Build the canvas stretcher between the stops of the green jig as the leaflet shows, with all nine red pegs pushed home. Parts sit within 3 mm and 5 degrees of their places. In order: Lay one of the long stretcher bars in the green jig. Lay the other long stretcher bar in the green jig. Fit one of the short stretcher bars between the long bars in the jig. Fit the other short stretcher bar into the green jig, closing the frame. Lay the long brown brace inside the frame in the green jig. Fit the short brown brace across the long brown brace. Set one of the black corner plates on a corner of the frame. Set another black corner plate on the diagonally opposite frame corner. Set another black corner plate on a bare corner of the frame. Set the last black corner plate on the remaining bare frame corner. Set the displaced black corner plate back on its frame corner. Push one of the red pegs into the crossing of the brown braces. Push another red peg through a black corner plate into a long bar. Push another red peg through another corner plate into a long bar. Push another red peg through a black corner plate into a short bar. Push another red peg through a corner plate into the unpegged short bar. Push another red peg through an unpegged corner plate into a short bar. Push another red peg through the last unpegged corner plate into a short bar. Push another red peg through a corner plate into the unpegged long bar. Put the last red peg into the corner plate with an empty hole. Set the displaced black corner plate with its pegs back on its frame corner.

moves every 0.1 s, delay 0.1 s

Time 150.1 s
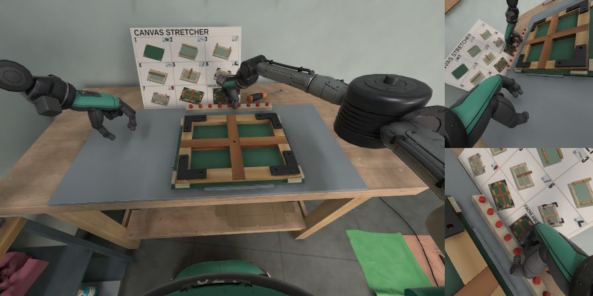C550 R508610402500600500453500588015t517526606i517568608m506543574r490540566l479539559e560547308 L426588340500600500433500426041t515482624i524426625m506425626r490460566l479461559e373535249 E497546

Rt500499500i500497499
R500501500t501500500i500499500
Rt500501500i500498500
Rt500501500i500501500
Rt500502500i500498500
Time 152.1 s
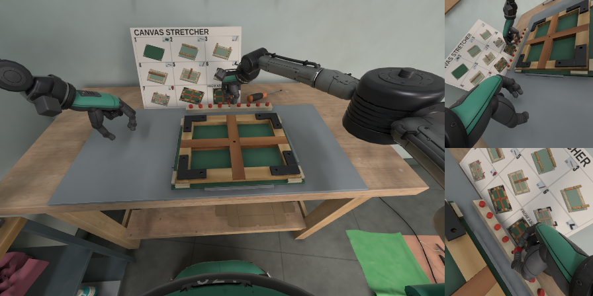C550 R508601398500600501452499588003t518533606i519559609m507543566r490540559l479540554e567541308 L427588340500600500433500426041t515482624i524426625m506425626r490460566l479461559e373535249 E497546

R504488448500495500500m500500497r500501498l500501498
R504496440499494500500
R504499439499494500500e542490482
R503500439499494500500m500501499r499501499l500501499e537492481
R503501440498494500500e532495481
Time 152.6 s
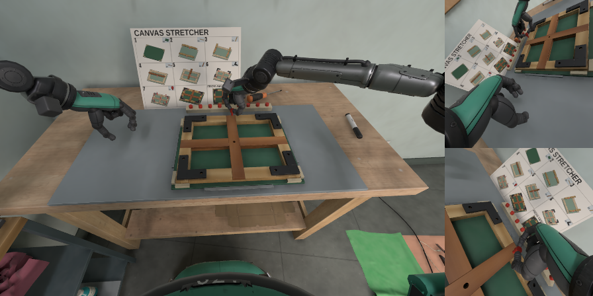C550 R510598369500600502444498583003t518533606i519559609m507543563r490541557l478541552e591535299 L426589340500600500433500426041t515482624i524426625m506425626r490460566l479461559e373535249 E497546

R502504447498494500500e526499483
R502508457499495500500i501488493m500501499r500501499e518501487
R501514472
R501517486
R500513495499499500500
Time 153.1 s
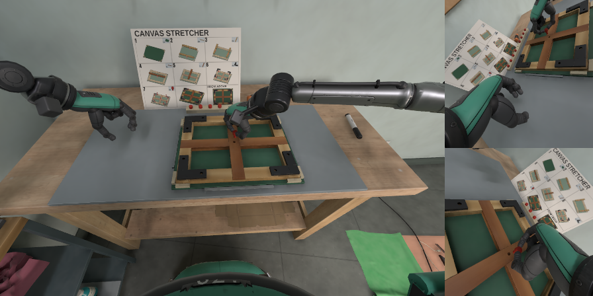C550 R510603350500600501439499579004t518533606i518559609m507545562r490542556l478541551e600536293 L426589341500600500433500426041t515482624i524426625m506425626r490460566l479461559e373535249 E497546

hold
R500499500
hold
hold
hold
hold
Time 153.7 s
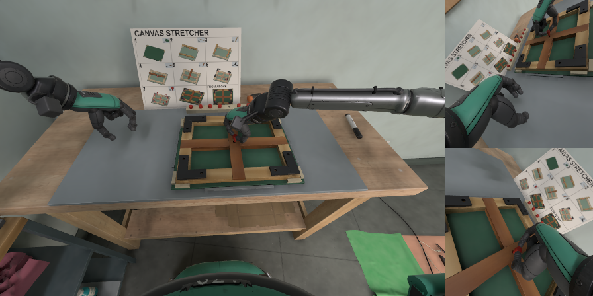C550 R511605350500600501438500578004t518533606i518559609m507545562r490542556l478541551e600537293 L426589341500600500433500426041t515482624i524426625m506425626r490460566l479461559e373535249 E497546

hold
R499501501500500501500
R499502501501500502500
R499503500
R500503500
R500504500
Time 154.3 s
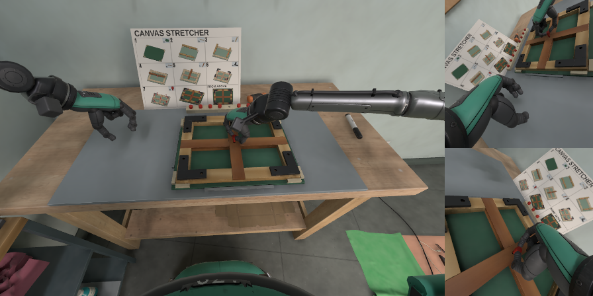C550 R510606350498600501438498578004t518533606i518559609m507545562r490542556l478541551e600538293 L426589341500600500433500426041t515482624i524426625m506425626r490460566l479461559e373535249 E497546

R500505500
R500506499
R500505500
R500505500
R500505500
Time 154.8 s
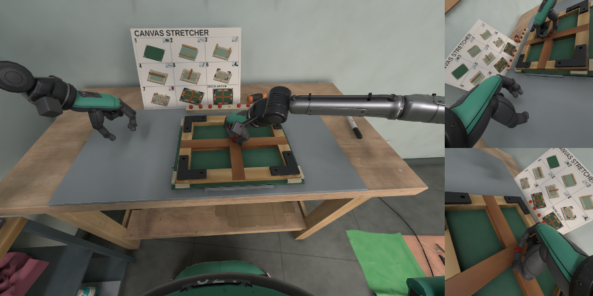C550 R510609350498600501438498578004t518533606i518559609m507545562r490542556l478541551e600539293 L426589341500600500433500426041t515482624i524426625m506425626r490460566l479461559e373535249 E497546

R500504499
R500502499
R500501500
hold
hold
hold
